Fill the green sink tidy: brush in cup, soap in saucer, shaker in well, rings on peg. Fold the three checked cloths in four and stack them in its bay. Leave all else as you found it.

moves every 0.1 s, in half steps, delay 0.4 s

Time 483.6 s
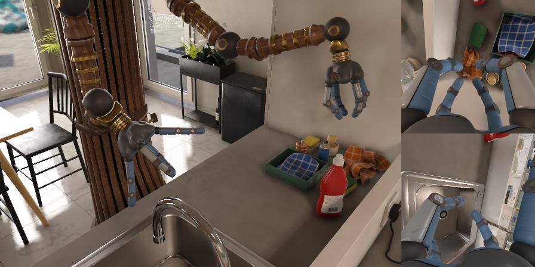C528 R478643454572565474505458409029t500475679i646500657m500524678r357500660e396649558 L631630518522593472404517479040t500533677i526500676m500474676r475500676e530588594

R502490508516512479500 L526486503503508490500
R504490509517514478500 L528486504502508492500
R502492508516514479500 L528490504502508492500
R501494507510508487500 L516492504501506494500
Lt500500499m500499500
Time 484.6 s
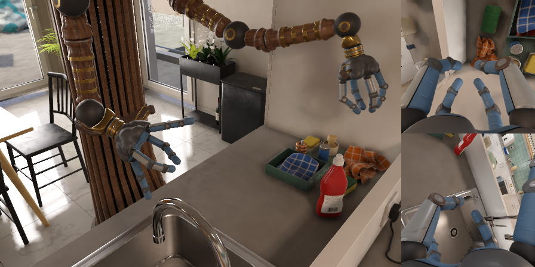C528 R480639456584547473478485404029t500475679i646500657m500524678r357500660e388650564 L643626518530591472405529492046t500533679i532500679m500468679r467500679e537580596

R500496504 L498502503
Re508510493 L498508503e503498495
Re511518488 L500514504e503506495
Re514522487 L498518503e505510498
R501496503e516522488 L498520503e504514500
Re517526486 L498524503e504518500
Re520530484 L498528503e504522500
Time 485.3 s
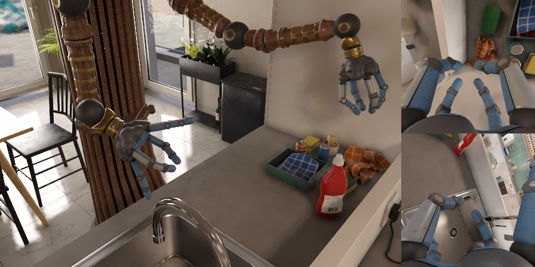C528 R480639456584547473478485404029t500475679i646500657m500524678r357500660e388651564 L643627518530591472405529492046t500533678i532500679m500467679r467500679e537581595

Re522532480 L500532504e505524498
Re525534480 L500534504e504528500
Re526536478 L498536503e504530500
Re526536478 L498538503e504532500
Re527534476 L498540503e504532500
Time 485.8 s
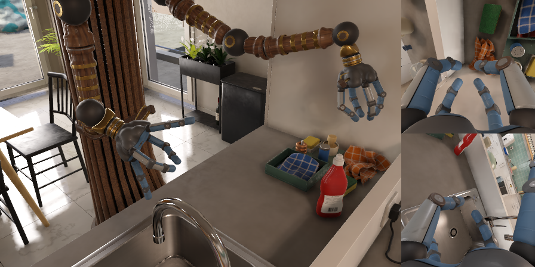C528 R480639456584547473478485404029t500475679i646500657m500524678r357500660e392658561 L643634518530591472405529492046t500533678i532500679m500467679r467500679e536588595

Re529534477 L497540505e504532500
Re527532476 L498542503e504532500
Re528532474 L498542503e504530500
Re530532475 L500540504e504530500
Re531530474 L498536503e504530500
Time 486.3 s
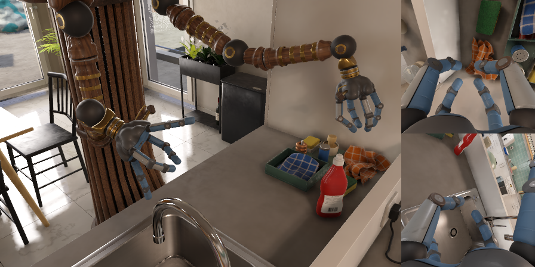C528 R480639456584547473478485404029t500475679i646500657m500524678r357500660e397668556 L643645518530591472405529492046t500533678i532500679m500467679r467500679e537598595

Re528530474 L498534503e504528500
Re528528474 L500534504e505528498
Re529528473 L498532503e505526498
Re529526473 L498526503e505526498
Re526522478 L498522503e505520498
